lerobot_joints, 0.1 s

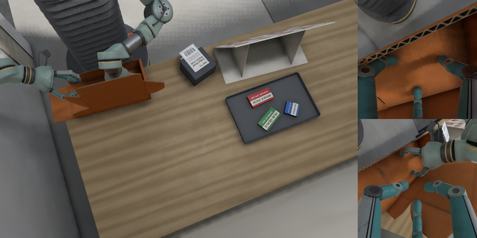R joints 35 34 -21 111 111 -101 49, 492 -115 961, 20 74 -64, 83 22 51, 39, tips 0 -28 144, 20 12 143, -27 15 144. L joints 57 14 -67 87 100 -125 18, 496 37 817, 0 -1 -100, 0 100 -1, 89, tips 0 54 147, 45 -25 146, -45 -25 146. Torso joints 382. Base. Camera 1011 73 1956, -24 12 -96, 37 93 2
{"right_j1.pos": 34.7, "right_j2.pos": 33.6, "right_j3.pos": -21.3, "right_j4.pos": 110.6, "right_j5.pos": 111.3, "right_j6.pos": -100.9, "right_j7.pos": 48.8, "right_grip.pos": 27, "right_thumb_x.pos": 0.0, "right_thumb_y.pos": -28.4, "right_thumb_z.pos": 144.0, "right_index_x.pos": 20.2, "right_index_y.pos": 11.7, "right_index_z.pos": 142.6, "right_middle_x.pos": -26.7, "right_middle_y.pos": 15.2, "right_middle_z.pos": 144.1, "left_j1.pos": 56.9, "left_j2.pos": 13.6, "left_j3.pos": -66.7, "left_j4.pos": 87.1, "left_j5.pos": 100.5, "left_j6.pos": -124.9, "left_j7.pos": 17.6, "left_grip.pos": 62, "left_thumb_x.pos": 0.0, "left_thumb_y.pos": 53.9, "left_thumb_z.pos": 146.6, "left_index_x.pos": 45.3, "left_index_y.pos": -25.4, "left_index_z.pos": 146.0, "left_middle_x.pos": -44.8, "left_middle_y.pos": -24.6, "left_middle_z.pos": 145.9, "t1.pos": 381.9, "forward.pos": 0.0, "left.pos": 0.0, "turn_left.pos": 0.0}

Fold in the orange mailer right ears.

{"right_j1.pos": 37.3, "right_j2.pos": 34.1, "right_j3.pos": -20.0, "right_j4.pos": 102.2, "right_j5.pos": 114.5, "right_j6.pos": -102.4, "right_j7.pos": 42.6, "right_grip.pos": 46, "right_thumb_x.pos": 0.0, "right_thumb_y.pos": -40.5, "right_thumb_z.pos": 146.3, "right_index_x.pos": 34.8, "right_index_y.pos": 20.0, "right_index_z.pos": 146.5, "right_middle_x.pos": -36.7, "right_middle_y.pos": 21.2, "right_middle_z.pos": 147.1, "left_j1.pos": 55.8, "left_j2.pos": 13.2, "left_j3.pos": -66.9, "left_j4.pos": 86.0, "left_j5.pos": 99.0, "left_j6.pos": -124.3, "left_j7.pos": 16.6, "left_grip.pos": 62, "left_thumb_x.pos": 0.0, "left_thumb_y.pos": 52.4, "left_thumb_z.pos": 146.8, "left_index_x.pos": 45.0, "left_index_y.pos": -26.5, "left_index_z.pos": 146.8, "left_middle_x.pos": -44.9, "left_middle_y.pos": -26.1, "left_middle_z.pos": 147.0, "t1.pos": 381.6, "forward.pos": 0.0, "left.pos": 0.0, "turn_left.pos": 0.0}
